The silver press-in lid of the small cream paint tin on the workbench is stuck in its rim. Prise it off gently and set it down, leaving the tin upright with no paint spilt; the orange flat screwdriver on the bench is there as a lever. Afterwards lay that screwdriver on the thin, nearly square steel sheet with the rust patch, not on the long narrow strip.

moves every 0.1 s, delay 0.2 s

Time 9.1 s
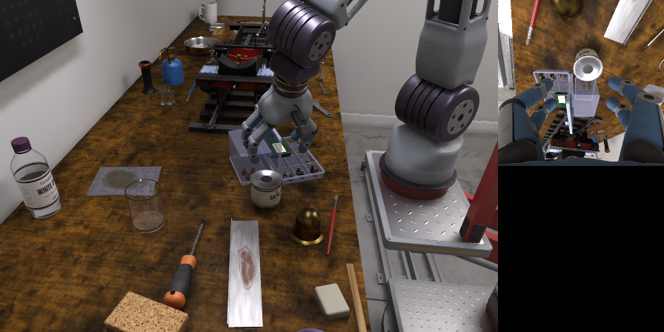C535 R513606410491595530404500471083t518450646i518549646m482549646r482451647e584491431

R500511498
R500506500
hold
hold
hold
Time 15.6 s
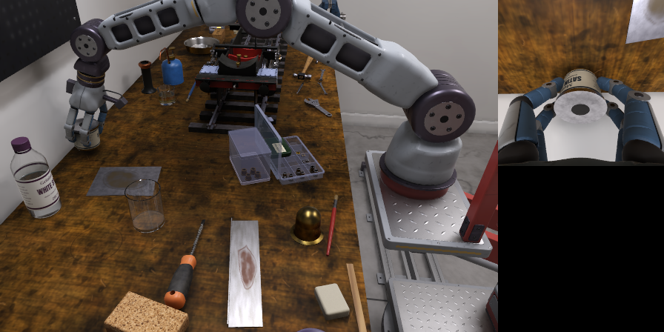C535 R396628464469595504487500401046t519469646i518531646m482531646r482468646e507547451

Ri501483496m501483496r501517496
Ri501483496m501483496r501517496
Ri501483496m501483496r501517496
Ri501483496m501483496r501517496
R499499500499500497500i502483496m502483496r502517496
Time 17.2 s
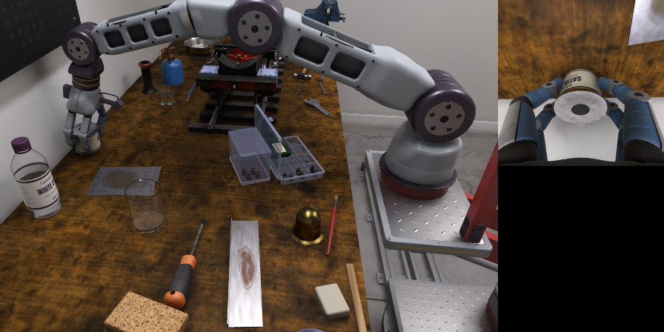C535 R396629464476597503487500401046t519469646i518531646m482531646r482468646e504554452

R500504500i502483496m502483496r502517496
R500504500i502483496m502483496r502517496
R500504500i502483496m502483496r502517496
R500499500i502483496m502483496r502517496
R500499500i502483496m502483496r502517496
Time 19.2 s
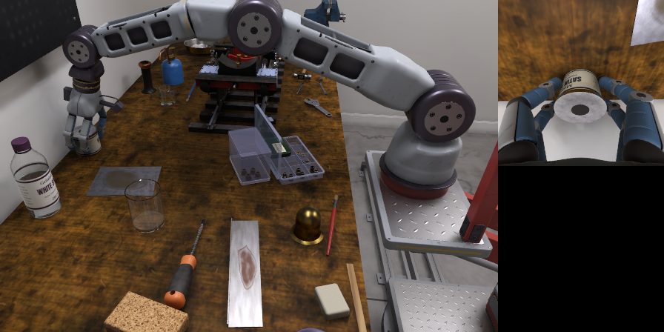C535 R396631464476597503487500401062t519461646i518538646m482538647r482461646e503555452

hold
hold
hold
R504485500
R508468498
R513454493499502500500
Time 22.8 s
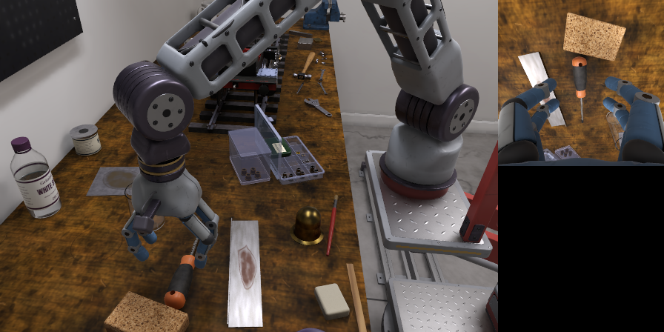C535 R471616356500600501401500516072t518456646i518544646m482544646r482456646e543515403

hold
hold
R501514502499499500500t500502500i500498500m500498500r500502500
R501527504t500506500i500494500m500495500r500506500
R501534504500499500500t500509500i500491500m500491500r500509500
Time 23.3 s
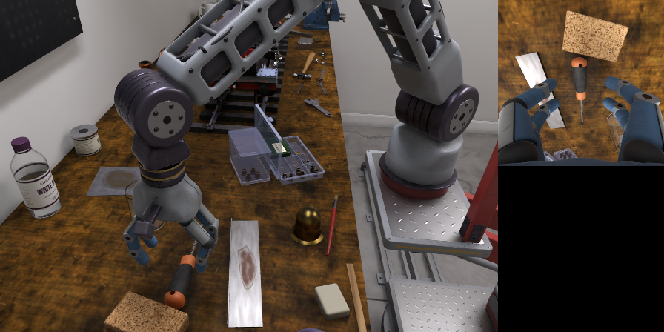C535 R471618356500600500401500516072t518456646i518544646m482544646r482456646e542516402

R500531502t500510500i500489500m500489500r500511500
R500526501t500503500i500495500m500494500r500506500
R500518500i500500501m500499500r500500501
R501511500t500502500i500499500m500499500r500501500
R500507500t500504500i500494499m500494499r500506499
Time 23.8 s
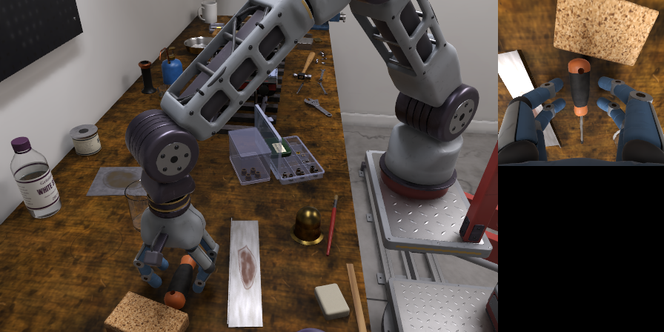C535 R471634357500600500401500515054t518465646i518535647m482534646r482465647e538520400

Rt500509498i500486497m500486497r500514497
Rt500501500i500499500m500499500r500501500
hold
hold
Rt500500501i500499501m500499501r500501501
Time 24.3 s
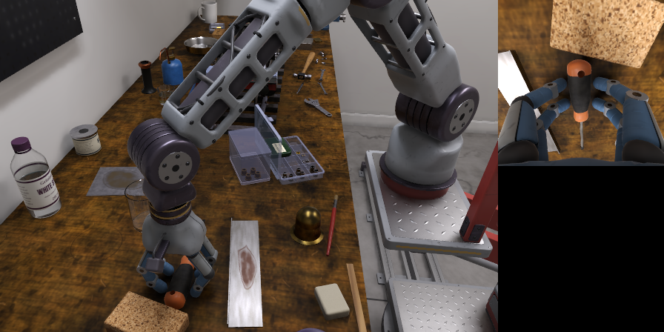C535 R471635357500600500401500515044t518470646i518529646m482529646r482471646e538521400

Rt500505500i500494500m500494500r500506500
Rt500508500i500490500m500490500r500510500
Rt500510500i500489500m500489500r500511500
Rt500511500i500489500m500490500r500510500
Rt500499500i500501500m500495500r500501500
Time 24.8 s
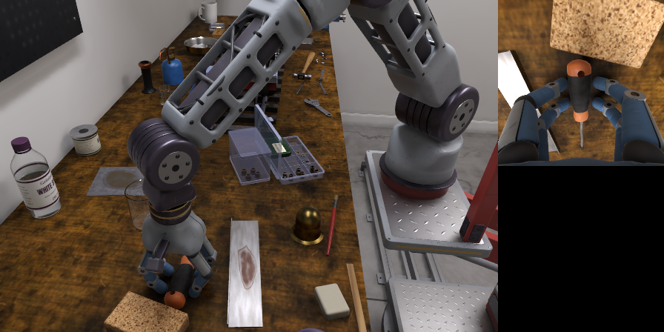C535 R471635357500600500401500515031t518476646i518523647m482522646r482478647e538521400

Rt500508497i500488496m500489496r500511496
Rt500524489i500465482m500468483r500533483
Rt500537479i500450467m500453467r500549466
Rt500540476i500448462m500450463r500552461
Ri500449463m500451464
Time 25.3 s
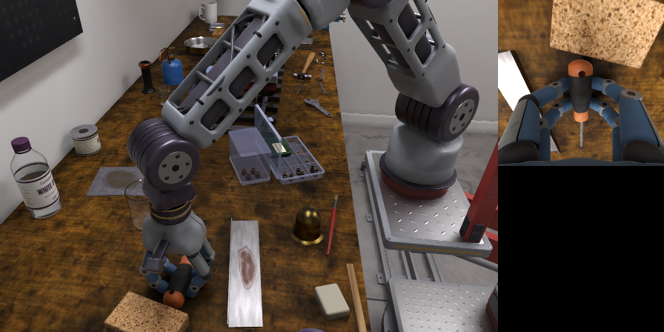C535 R471635357500600500401500515025t518479646i518520646m482518645r482481646e538521400

hold
Rr500550462
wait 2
R501483502500499500500
R502466505500497500500
R504459518501493500500
R507467531502487500500
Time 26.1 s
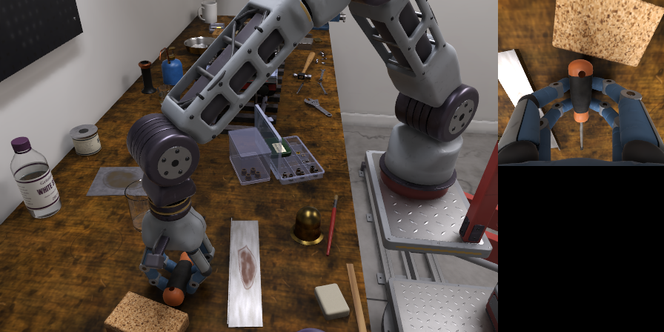C535 R471628358499600500401499513025t518479646i518520645m482518645r482481646e540518402

R509479541502483501500
R511491545502481501500
R510498547502481501500
R510499547502481501500
R509500546502481501500
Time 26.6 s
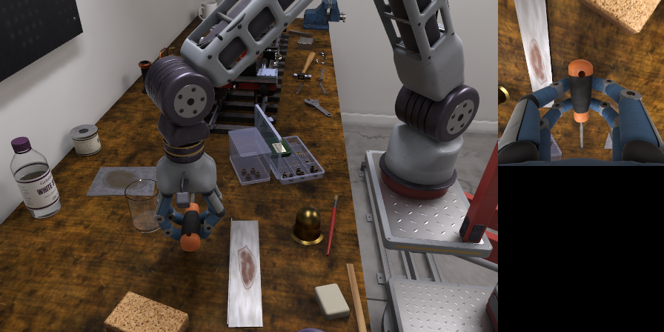C535 R476618380497600502402498481025t518479646i518520645m482518645r482481646e549507414

R508500546503481502500
R504499546503481502500
R501499545502481501500
R497500544502480501500
R494500543503480501500
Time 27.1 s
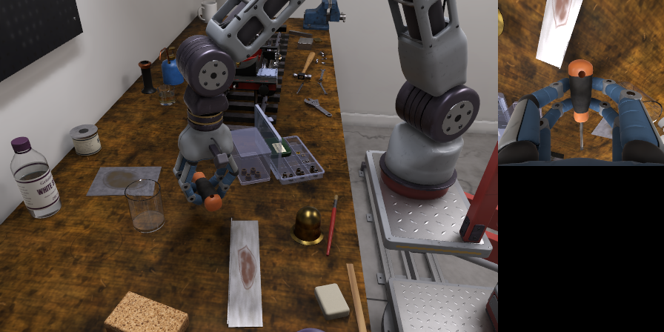C535 R479619402494600504413496452025t518479646i518520645m482518645r482481646e555501425

R490500542503481501500
R486500542502481501500
R483500541502481502500
R480500540502481502500
R477499539503481501500
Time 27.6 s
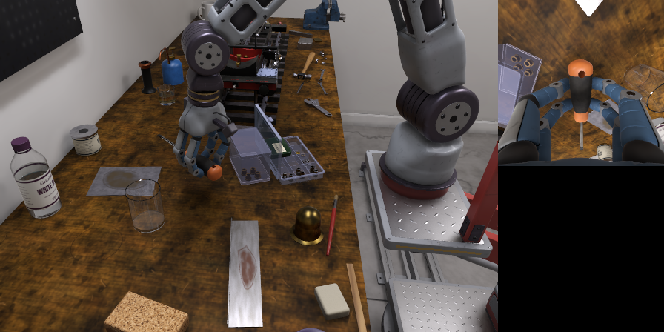C535 R472619426490599504437497422025t518479646i518520645m482518645r482481646e554500433

R474499539503480501500
R472500539502480502500
R472500539502481502500
R472500538502482502500
R474500535502482501500
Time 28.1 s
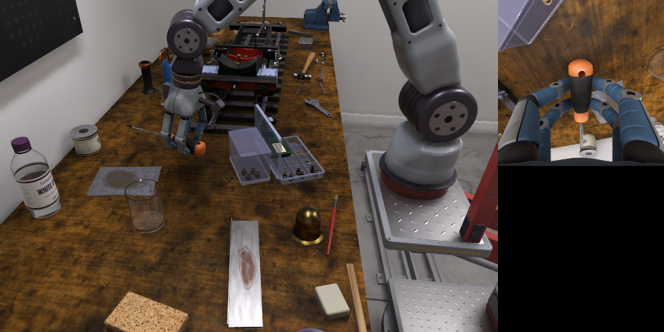C535 R460619444487599503464498407025t518479646i518520645m482518645r482481646e547504441

R480500527502486501500
R486499518502491501500
R492499511501494501500
R495500507
hold
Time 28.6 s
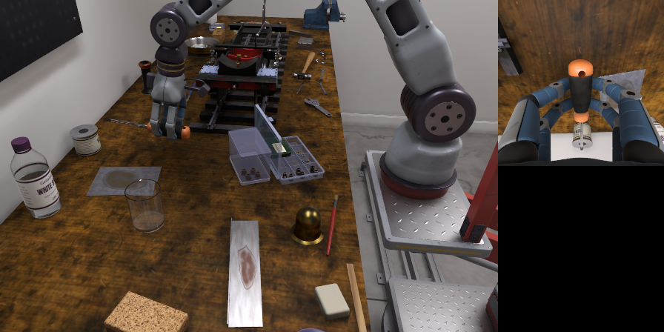C535 R450618457485599502487500401025t518479646i518520645m482518645r482481646e541508447

hold
hold
R500500500
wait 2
R497511500
R494522500
R493527500
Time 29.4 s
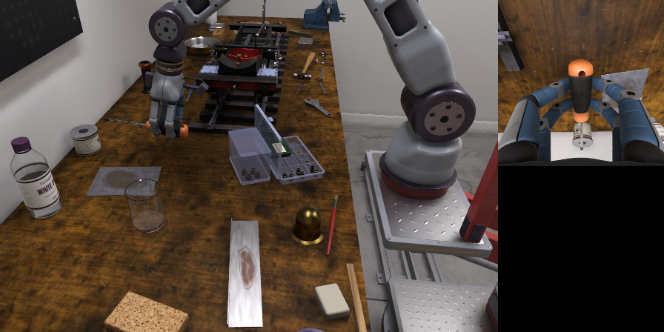C535 R450620457485599502487500401025t518479646i518520645m482518645r482481646e539509447

R494521500500499501500
R492514500
R493508501
R494503501
R496501501
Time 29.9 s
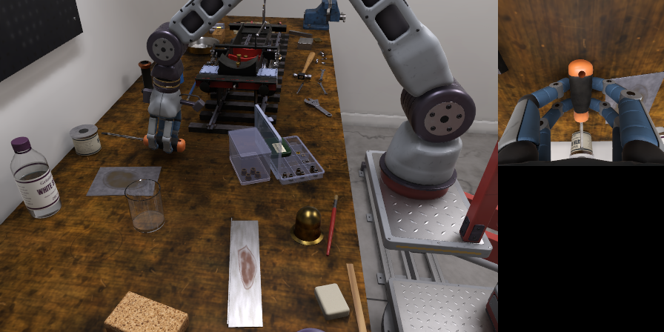C535 R446629457484599502487500401025t518479646i518520645m482518645r482481646e533514448

hold
R499500500
hold
hold
hold
R498499500
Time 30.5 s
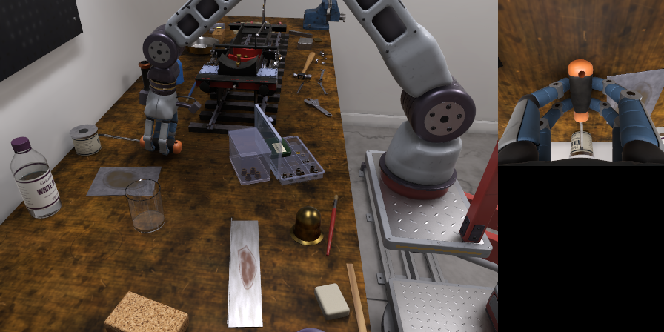C535 R445630458484599502487500401025t518479646i518520645m482518645r482481646e532515448

R495499500
R494500501
R494500501
R495498501
R495497500
R496496500
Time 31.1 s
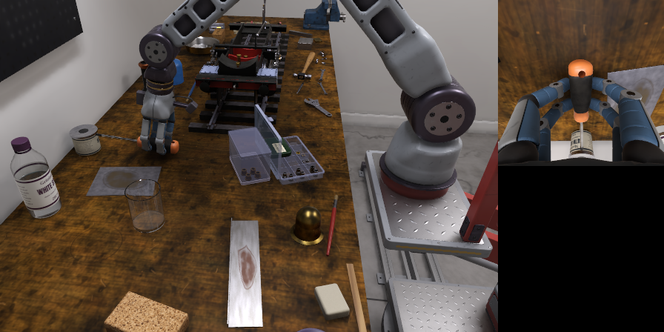C535 R442630458484599502487500401025t518479646i518520645m482518645r482481646e531516448

R496496500
R496496501i500449464m500451465r500551461
R495498501
R495499501
R494499501
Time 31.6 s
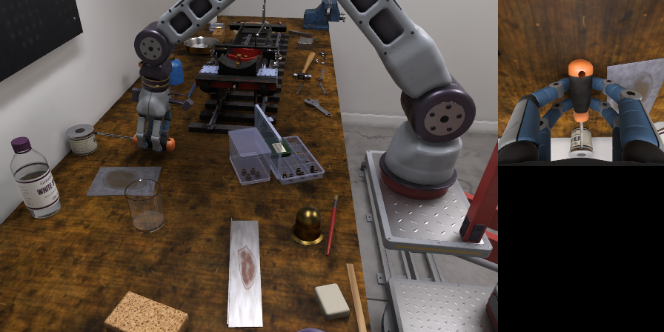C535 R440628458484599502487500401025t518479646i518520645m482518645r482481646e530517449

R494499501
R494499501
R500499500
hold
hold
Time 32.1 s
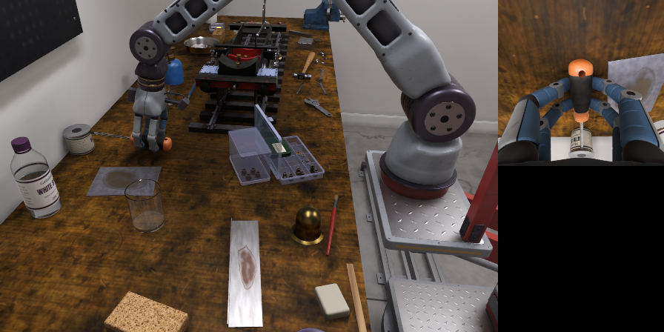C535 R438628458485599502488500401025t518479646i518520645m482518645r482481646e529518449

hold
hold
hold
R500496500500500498500
R499493500500500495500
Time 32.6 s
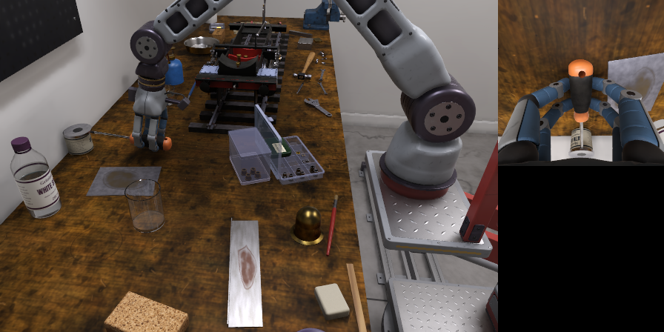C535 R438628458484599502487500401025t518479646i518520645m482518645r482481646e529518449

R499491500499500494500
R498492500499500494500
R498492500499500495500
R498493500500500495500
R498491500500500495500
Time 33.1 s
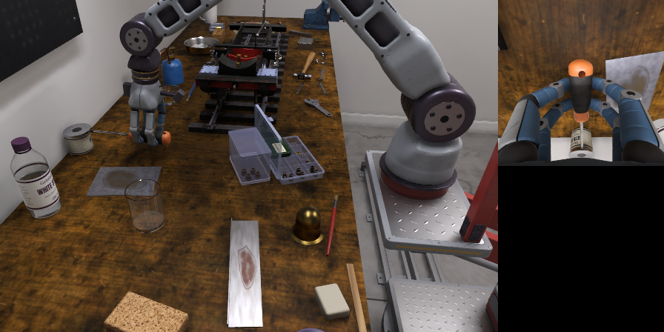C535 R438624458493600501487500401025t518479646i518520645m482518645r482481646e526520449

R498492500499500494500
R497492500499500494500
R497492501499500494500
R497492501500500495500
R497493501500500495500
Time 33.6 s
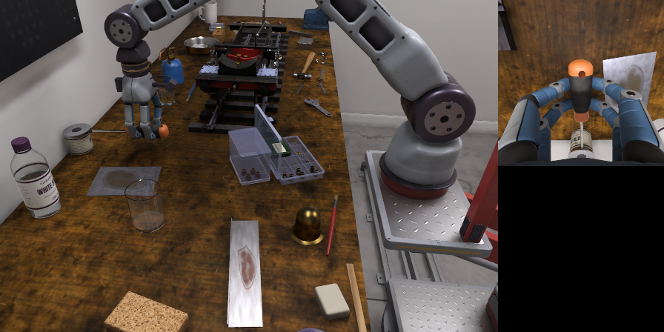C535 R437620459505600499487500401025t518479646i518520645m482518645r482481646e523524449

hold
hold
hold
hold
R499498500499500499500
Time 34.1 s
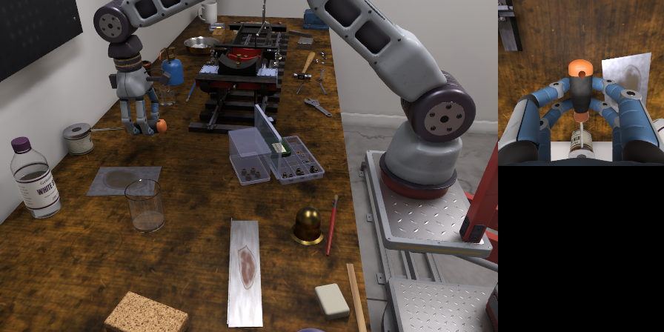C535 R436618459508600499488501401025t518479646i518520645m482518645r482481646e521527450

R498496500499500498500
R497496500500500497500
R498496500500500498500
hold
hold
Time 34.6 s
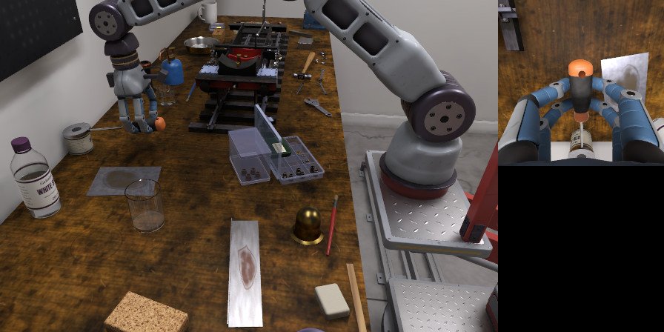C535 R436617459512599499488500401025t518479646i518520645m482518645r482481646e519529450

hold
R498498500500500499500
R497497500500500498500
R497497501500500497500
R498496501
R499498500500500499500
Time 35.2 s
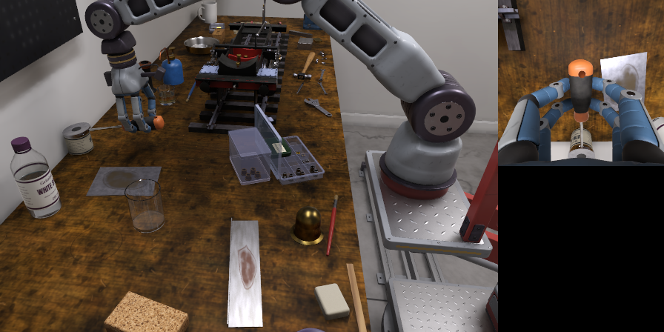C535 R435616459514599499488500401025t518479646i518520645m482518645r482481646e517531450

hold
hold
hold
R498498500500500499500
R498497501499500498500
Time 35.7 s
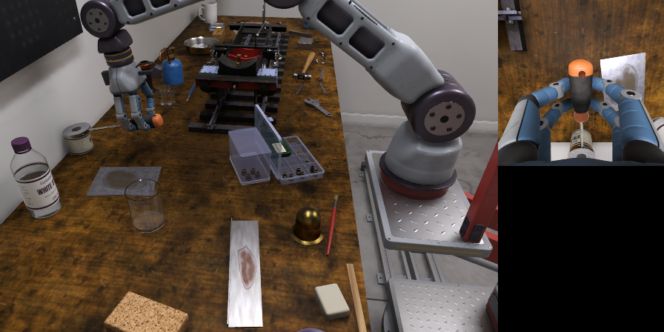C535 R435615459515599499488500401025t518479646i518520645m482518645r482481646e516532450

R497496501499500498500
R497496501500501498500
R497497500
R497499500500500500500
hold
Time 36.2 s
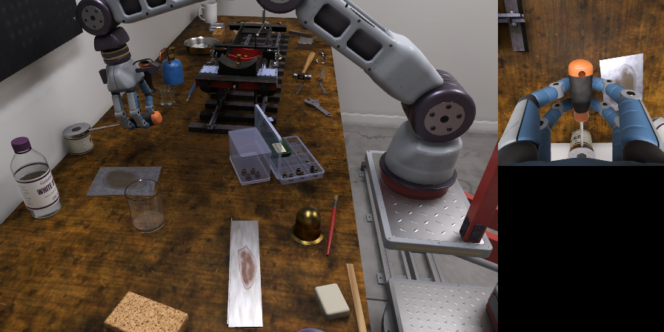C535 R434614459520598498487500401025t518479646i518520645m482518645r482481646e514535450

R498500501
hold
R497498501500500500500
R496497501500500499500
R495497501500501499500
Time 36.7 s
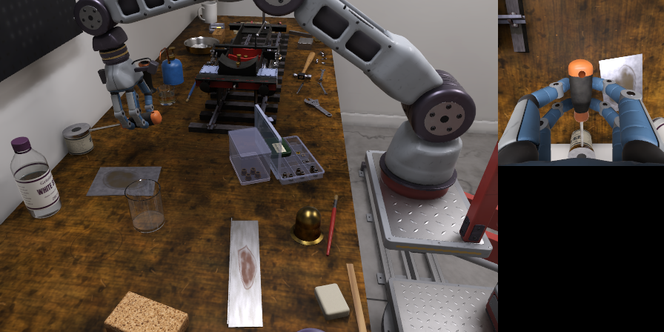C535 R434614459520598498488500401025t518479646i518520645m482518645r482482646e514536450

R494497501500501499500
R495498501
hold
Rt500538477i500449463m500450463r500550462
hold
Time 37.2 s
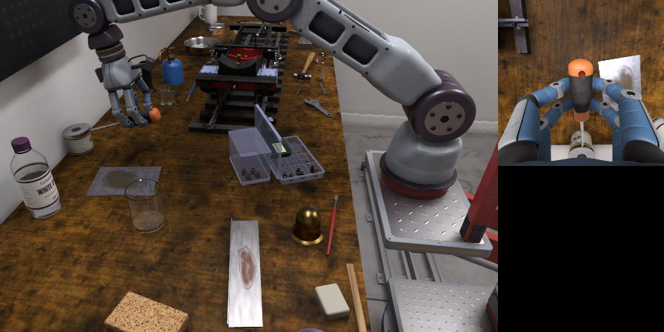C535 R434612459523597497487500401025t518479645i518520645m482518645r482482646e512538451

hold
R495498501500500500500
R493497501
R493497501500501499500
R493497502500501499500
R493500502
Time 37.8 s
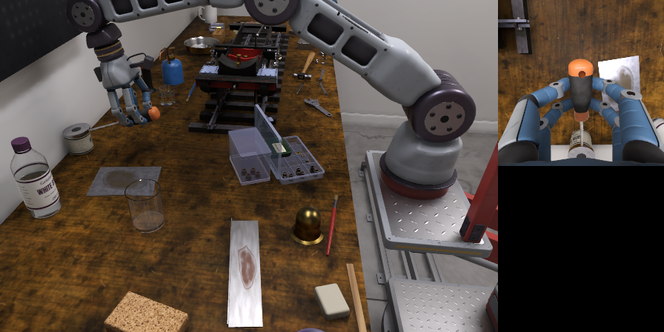C535 R433611459525597497488500401025t519479645i518520645m482518645r482482646e510541451

hold
hold
R500501501
R506501500
R512499499
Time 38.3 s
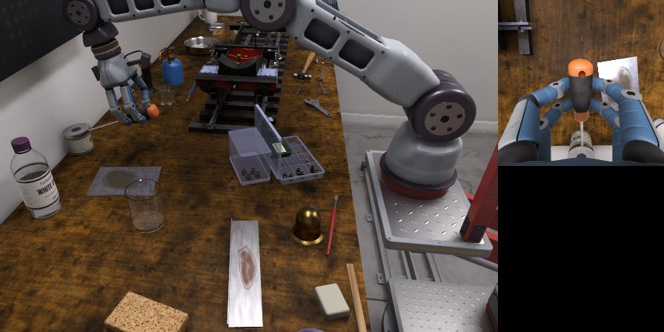C535 R433611459527596496487500401025t519479645i518520645m482518645r482482646e510542451

R515499498
R515504498501500503500
R515512498501500506500
R515524498501500511500
R512536499502500515500
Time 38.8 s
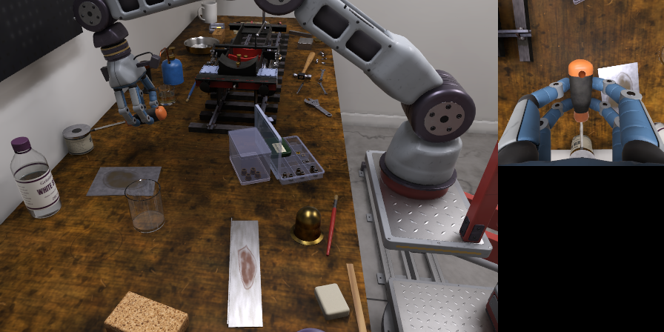C535 R439612458523597497487500401025t519479645i518520645m482518645r482481646e517530450

R510540499502500515500
R508538499502500512500
R504529499501500508500
R501519500
R500511500
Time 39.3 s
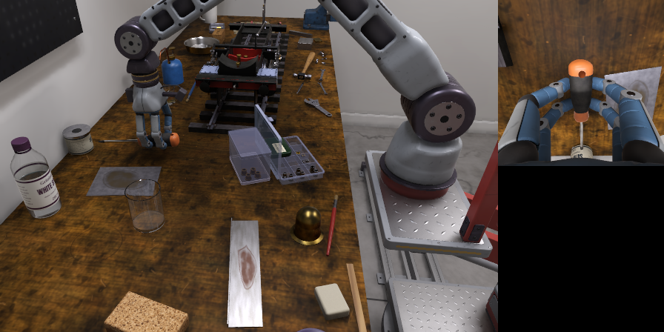C535 R444631458501600500487500401025t519479645i518520645m482518645r482481646e525522449

R500507500
hold
hold
hold
R500500500t500530484i500458475m500459475r500541474
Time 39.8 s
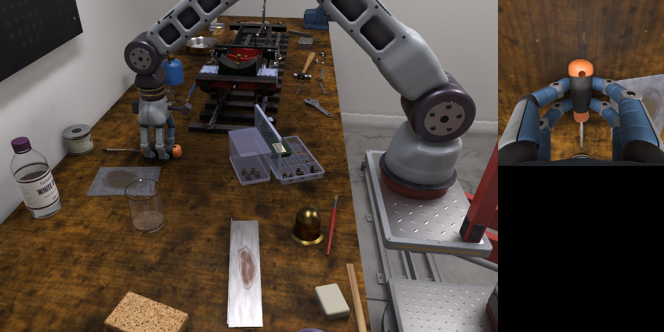C535 R444635458500600500487500401025t519479645i518520645m482518645r482481646e524523449

Rt500511496i500484494m500484494r500516494
Rt500499500i500500501m500499500r500500501
Rm500501500r500501500
Ri500500499r500500499
Rt500500499i500500499r500500499
Rt500498499i500502499m500501499r500498499
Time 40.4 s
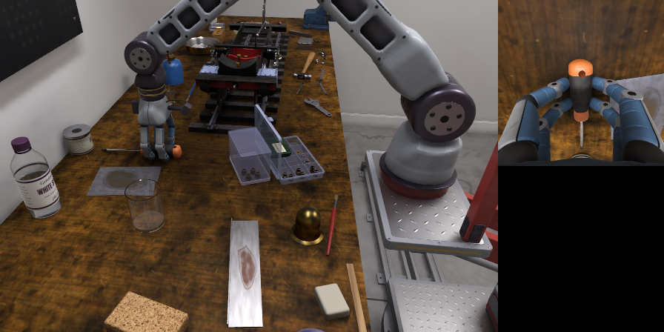C535 R444635458500600500487500401030t519477646i518523646m482521646r482479646e524523449

Rt500493500i500506500m500508500r500492500
Rt500492501i500507500m500510500r500490500
Rt500496501i500505501m500508501r500494501
Rt500500501m500503501
hold
hold
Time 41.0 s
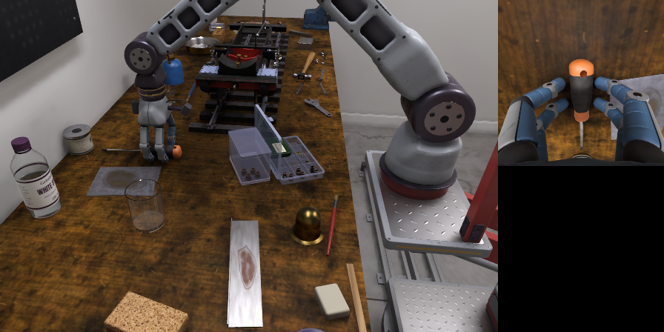C535 R444635458500600500487500401044t519470646i518530647m482530646r482470647e524523449

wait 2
R498483500t500496500i500503500m500503500r500497500
R494467501500500501500t500493500i500507500m500507500r500493500
R481459503501500504500t500490500i500510500m500510500r500490500
R467465505501500506500t500489500i500511500m500511500r500489500
R455474506501500509500t500489500i500511500m500512500r500489500
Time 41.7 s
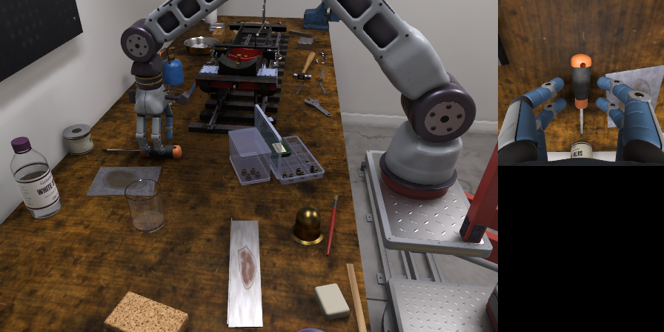C535 R441624458498600501487500401056t519464647i518536647m482535647r482464647e526520449

R449484507501500510500t500490500i500510500m500511500r500490500
R446490508501500511500i500507500
R446490508501500511500
R449491507501500511500
R454493506501500510500
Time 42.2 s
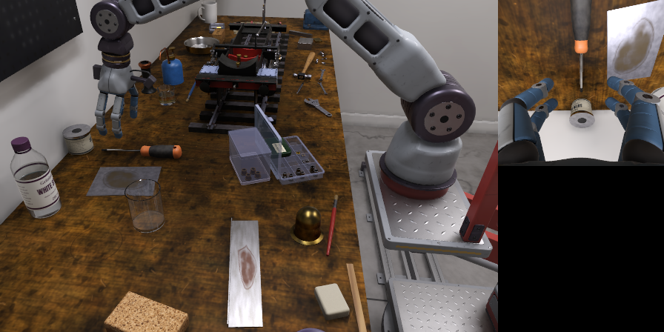C535 R414614462481598502487500401082t519451647i518549647m482549647r482452647e517530450

R465494505501500507500r500499500
R476496504501500505500
R486497502
R493498501501500502500
R497500500
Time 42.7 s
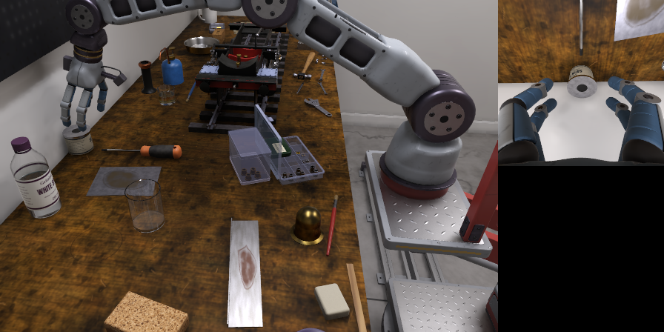C535 R398612464470595504487500401083t519450647i518549647m482549647r482451647e510542451

R499500500500500501500
hold
hold
R495515500
R490529500
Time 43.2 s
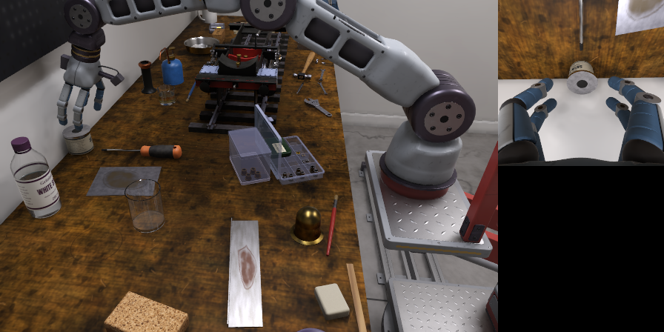C535 R397612464469595504487500401083t519450647i518549647m482549647r482451647e510542451

R488538501
R489533501
R491527501
R494519501
R496510501
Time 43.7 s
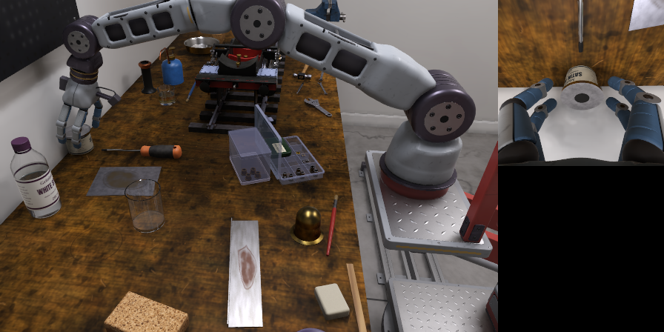C535 R391628465469595504487500401083t519450647i518549647m482549647r482451647e504554452

R498507500
R499503500
hold
hold
hold
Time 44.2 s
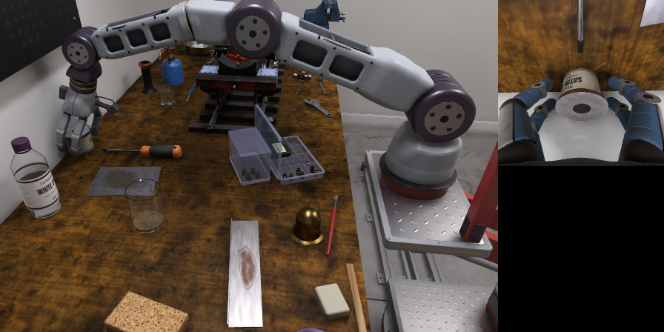C535 R391631465469595504487500401083t519450647i518549647m482549647r482451647e503557452

Rt500502500i500499500m500499500r500501500
Rt500506500i500495500m500495500r500504500
Rt500509500i500492500m500492500r500508500
Rt500510500i500489500m500489500r500510500
Rt500507500i500489500m500489500r500511500
Rt500507500i500488500m500488500r500512500
Rt500508500i500489500m500488500r500512500
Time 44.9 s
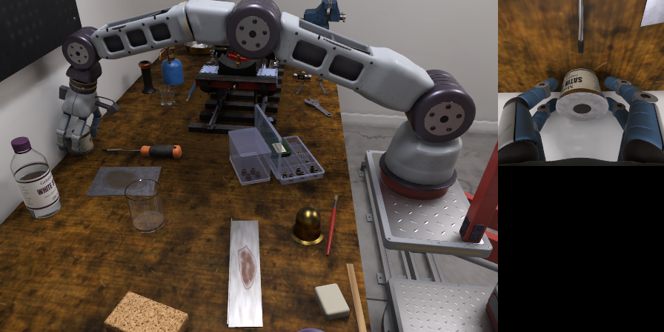C535 R391630465469595504487500401063t519461647i518540647m482540647r482459647e503557452

Rt500510500i500495500m500495500r500505500
Rt500502499i500496499m500496499r500505499
Rt500506498i500487497m500488497r500513497
Rt500512496i500479494m500479494r500520494
Rt500513497i500479494m500478494r500522494
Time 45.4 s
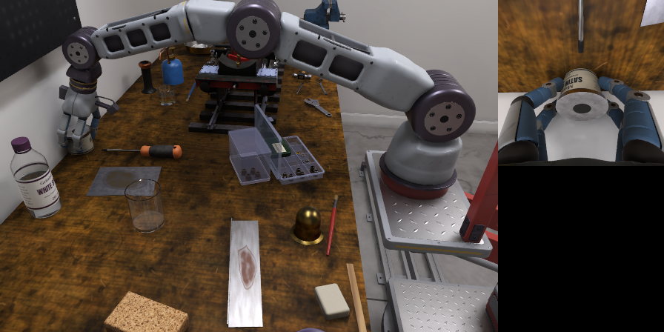C535 R391630465469595504487500401049t519467646i518532647m482533647r482467647e503557452

hold
Rm500480495
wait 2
R506483499
R513467497500501500500
R522455491500505500500
